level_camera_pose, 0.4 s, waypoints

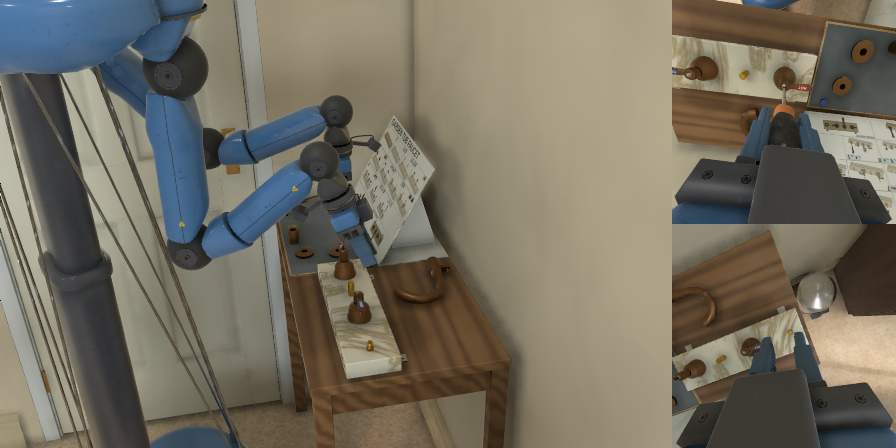R 24 737 1256, 38 93 -1, -4 0 -100, 26. L -31 764 1561, -1 100 0, -11 0 99, 33. Base. Camera 1009, -3 47 88, 100 6 0
R506684564538593499496500400026 L492691640499600500489500599033 B500500500

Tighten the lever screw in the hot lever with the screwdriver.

L492690640499600500473500596000
